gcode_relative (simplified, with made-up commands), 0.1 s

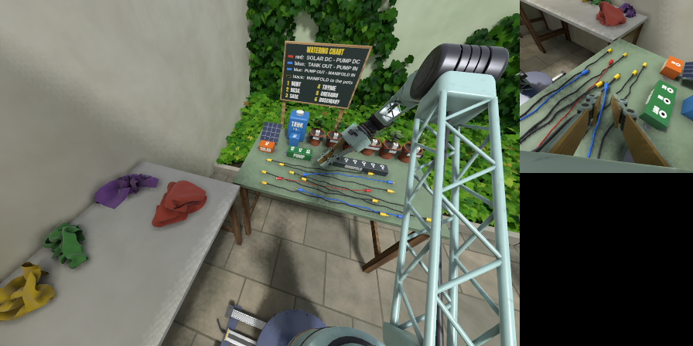R 866 117 100, -36 61 -71, 86 51 0, 26. Base. Camera 56 235 782, 65 22 -73, 31 -95 0

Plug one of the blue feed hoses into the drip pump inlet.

G91 G1 X-6.0 Y8.6 Z-5.1 A1.0 B0.4 C0.0 S21.4
